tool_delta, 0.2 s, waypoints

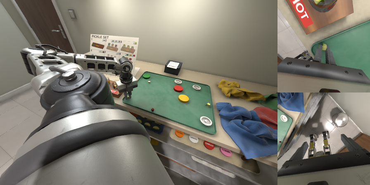R 367 123 -69, 0 100 0, 46 0 -89, 110. L -66 418 428, 0 100 0, 88 0 48, 13. Base. Head 63 42. Camera 439, 0 67 75, 100 0 0

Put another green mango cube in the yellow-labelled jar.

L500500500500500500497 B500500500 E499500
